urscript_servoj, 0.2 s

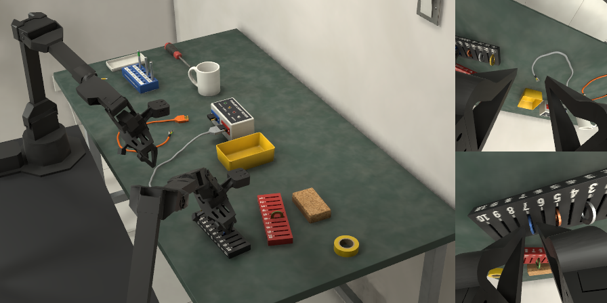R joints 55 41 76 -19 50 57, 419 -40 39, 35 5 -94, -15 99 0, 16. L joints 63 4 111 -22 61 82, 289 167 163, 34 5 -94, -15 99 0, 40. Camera -90 -1452 1292, 29 78 -56, 93 -37 -4
servoj([0.9668, 0.7176, 1.3265, -0.3370, 0.8768, 1.0003]) # right
rq_move(191) # right
servoj([1.1028, 0.0616, 1.9287, -0.3878, 1.0715, 1.4234]) # left
rq_move(100) # left

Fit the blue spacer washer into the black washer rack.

servoj([0.9669, 0.6811, 1.3107, -0.3279, 0.9266, 0.9840]) # right
